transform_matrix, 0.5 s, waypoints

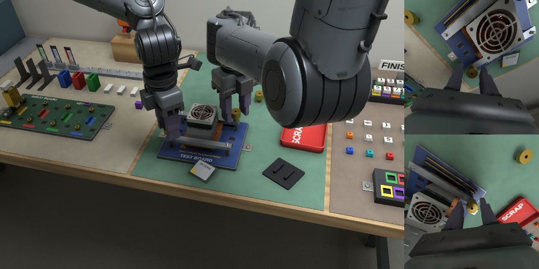R 321 -66 68, 0 0 -100, 71 -71 0, 38. L 233 70 68, 0 1 -100, -71 -71 -1, 38. Base. Camera -335 -205 608, 70 24 -67, 28 -96 -6
right matrix: 0.705 0.709 -0.003 0.321 0.709 -0.705 -0.004 -0.066 -0.005 0.000 -1.000 0.068; gripper: 0.038
left matrix: 0.709 -0.705 0.002 0.233 -0.705 -0.709 0.007 0.070 -0.003 -0.006 -1.000 0.068; gripper: 0.038
base: 0.000 0.000 0.000

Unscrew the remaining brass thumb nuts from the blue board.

right matrix: 0.706 0.709 -0.002 0.321 0.709 -0.706 -0.004 -0.066 -0.004 0.001 -1.000 0.068; gripper: 0.000
left matrix: 0.709 -0.705 0.002 0.233 -0.705 -0.709 0.007 0.069 -0.003 -0.006 -1.000 0.068; gripper: 0.000
